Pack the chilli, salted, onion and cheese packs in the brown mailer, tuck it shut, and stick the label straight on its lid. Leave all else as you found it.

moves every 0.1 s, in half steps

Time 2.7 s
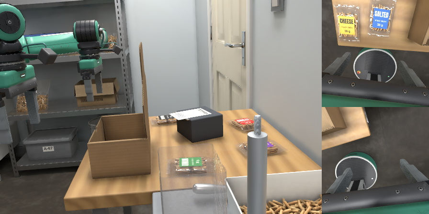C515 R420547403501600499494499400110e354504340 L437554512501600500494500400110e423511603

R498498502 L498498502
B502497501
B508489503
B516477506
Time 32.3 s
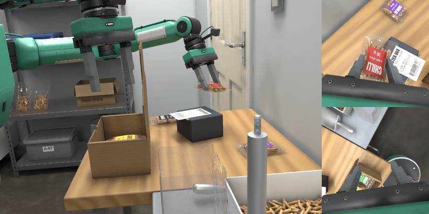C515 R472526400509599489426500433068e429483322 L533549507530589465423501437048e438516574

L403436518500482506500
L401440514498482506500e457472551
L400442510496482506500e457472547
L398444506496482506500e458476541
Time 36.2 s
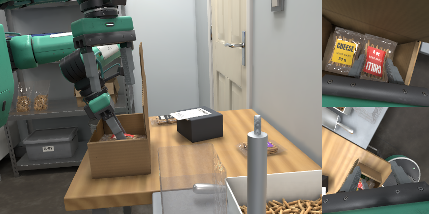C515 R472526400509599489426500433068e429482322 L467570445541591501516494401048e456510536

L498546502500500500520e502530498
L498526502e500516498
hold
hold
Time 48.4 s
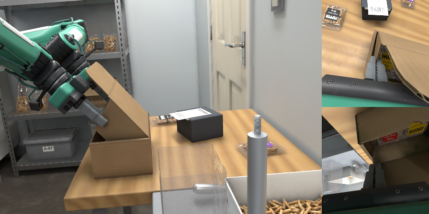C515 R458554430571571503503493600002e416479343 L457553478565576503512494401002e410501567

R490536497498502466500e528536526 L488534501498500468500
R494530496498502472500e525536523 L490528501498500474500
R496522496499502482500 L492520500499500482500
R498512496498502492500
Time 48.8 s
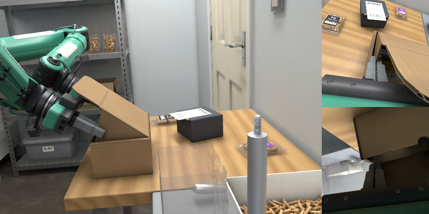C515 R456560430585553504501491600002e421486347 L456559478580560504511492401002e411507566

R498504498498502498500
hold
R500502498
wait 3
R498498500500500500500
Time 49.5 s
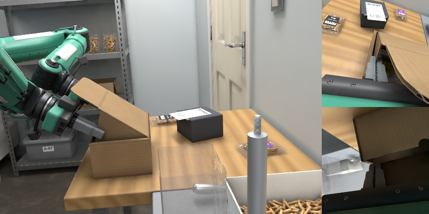C515 R456560430585552504501491600002e421486347 L456559478581559504511492401002e411508566

hold
hold
hold
R500500500500500500540
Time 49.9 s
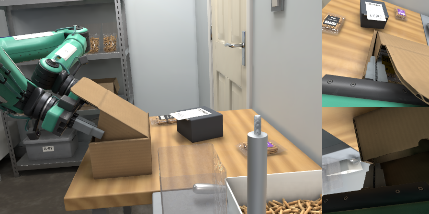C515 R456560430585552504500491600002e421486347 L456559478580559504511492401002e411508566

R500500500500500500540
R500498500500500500540
R498498500500500498521
R496496498
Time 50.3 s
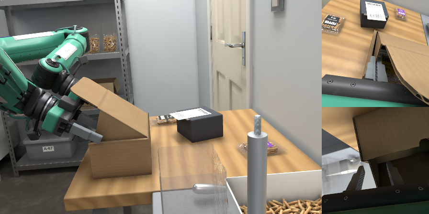C515 R456560430585552504500491600051e421486347 L455559478580560504511492401002e411508567

R481486487498504502500
R463468476498504506500
R457440488505496512500e463458456
R467414510513484519500e443442443
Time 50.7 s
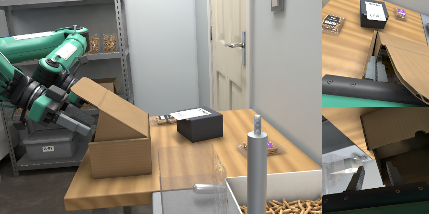C515 R449551427582557507500489599051e417482342 L455559478580560504511492401002e411508567

R477398525517480523500e434440438
R480394529518476525540e430448442 L498502500500500502540
R484394531518474525540e435458450 L498502502500500502540
R488396533516474525536 L496498502498502500534
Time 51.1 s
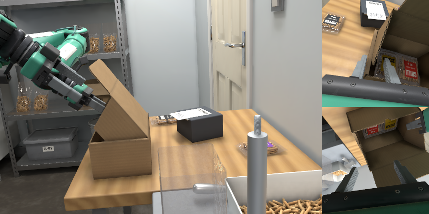C515 R446530433567569526486477596090e403470330 L455559478580560504511492401042e411508567

R494402534516472525500 L479486511498502502500
R500408536515470523500 L455472521498502506500
R510420533515470521500e491502490 L448464509499502516500
R520432535513470519500 L453468487500502528500
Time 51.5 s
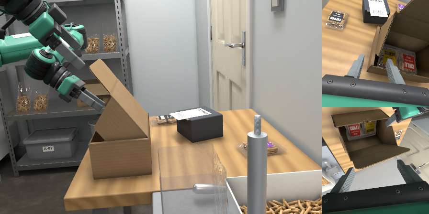C515 R447512440547576545471465589097e398468325 L447554480575567501509491401051e408505571

R532446536513468519500 L460470470500502536500e509458481
R536464538513468519500 L464470464500504540500e512462469
R541482542511468521500 L465468458502506540500e516466465
R545496545509470521500 L469470456502506538500
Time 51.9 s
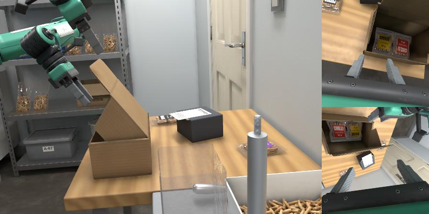C515 R456505449523577559458453578097e405473330 L440548472553585499508494401051e410497565

R549518543507470524500 L475470455502506538500
R548538537507472524500 L481472455502504538500
R548554527505472524500 L491472452504504538500
R545564515503470522500 L501470448502504538500
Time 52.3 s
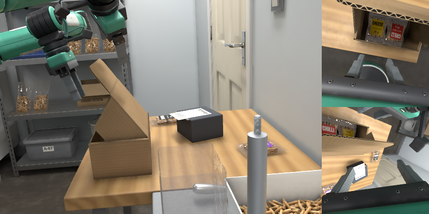C515 R466514456496577564453442566097e418485341 L437542462527596500506498400051e415494555

R540570506501470522500 L511466443502504538500
R538574502499470522500 L517462441502504538500
R538576496497470522500 L515466449502504530500
R536576492497472520500 L510476463499502522500
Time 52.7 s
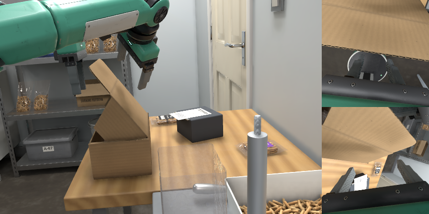C515 R475531455469574559450434556097e427499355 L441535450502600500503500400051e421493542

R528562492497476516500 L505486482499500512500
R518546495497482510500
R508524498496490504500
L496498500
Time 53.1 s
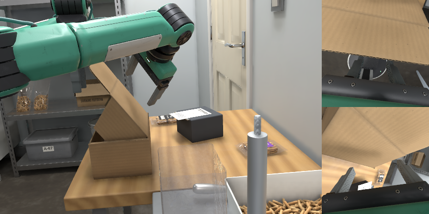C515 R479540454457573553448432552097e430505365 L441534449498600499504499400051e422493538

hold
hold
hold
hold
R498528500e504510508 L510510497502500498500
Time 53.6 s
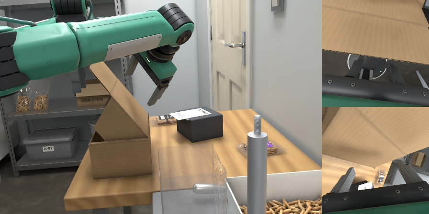C515 R479540454457573553448432552097e430505366 L441534449499600499504499400051e422493538

R496556498500498500500 L520522495
R496568498 L516530495502498498500
R498562498 L504532498e504512498
R496556500500500498500 L484538501e502514504
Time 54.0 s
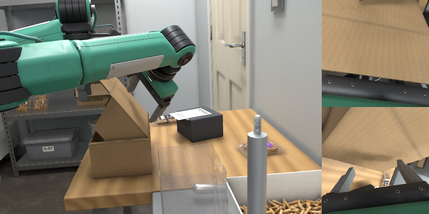C515 R479551454456573553448432551097e431511365 L445539448500600500505500400051e423495537

R496546500 L470544502
R500532500 L466548502
R498532502 L470548502
L476546501
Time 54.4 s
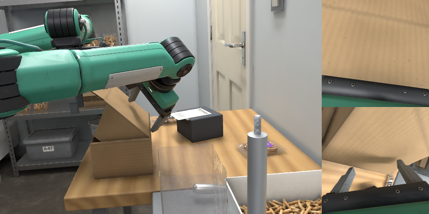C515 R479559454458574552446433552097e431514365 L438548448502600500505500400051e423499539

L478542501
L482542501
L490544501
L504546502
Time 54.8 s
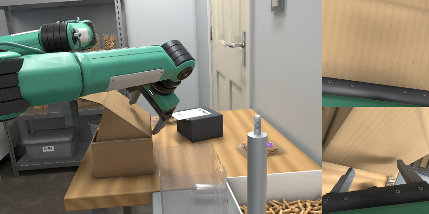C515 R479560454459575552446434551097e431514365 L434556447503600500505500400051e423503539

R490506503 L516546503
L524542503
R490508503 L530542502500502508500
R490510505 L534542502501502516500e504528492
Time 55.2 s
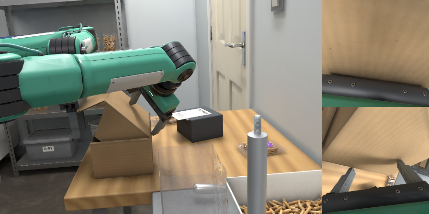C515 R479560454458574553447433551097e431515365 L439565448502600500505500400051e424508539

L526540502499500522500
L516524501
L506508502500500508500
hold
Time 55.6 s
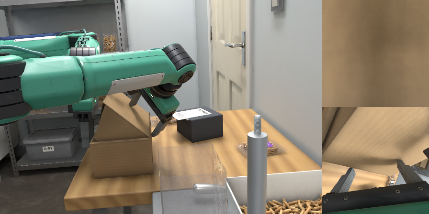C515 R479561454457574553447433551097e431515365 L443571448493600500504501400051e424512538

L498498500
hold
hold
hold
R494512502500500502500 L494512502498500502500
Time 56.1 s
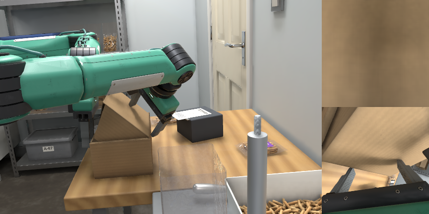C515 R479561454457574553447433551097e431515365 L443571448492600500504501400051e424512538

R494524504 L490528503498500504500
R494532504 L488536503
R494532504 L488534501
R494528502 L482526501
